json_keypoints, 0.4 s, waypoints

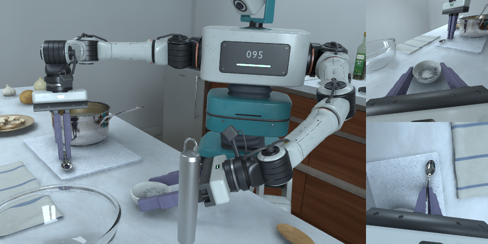R 432 -477 922, 12 7 -99, 50 -87 0, 6. L 592 -209 925, 0 -94 -34, -100 0 -1, 82. Camera 1238 -60 1294, -94 -13 -30, -15 99 4
{"right": {"points": [417.7, -485.8, 1040.9, 425.0, -465.9, 922.0, 438.2, -488.8, 921.9]}, "left": {"points": [591.7, -96.1, 965.7, 540.6, -209.0, 924.8, 642.9, -209.2, 925.4]}}

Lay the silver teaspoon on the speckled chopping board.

{"right": {"points": [417.7, -485.7, 1041.3, 426.7, -468.6, 922.4, 436.7, -485.9, 922.4]}, "left": {"points": [591.6, -96.1, 965.8, 543.6, -209.0, 925.1, 639.6, -209.2, 925.7]}}
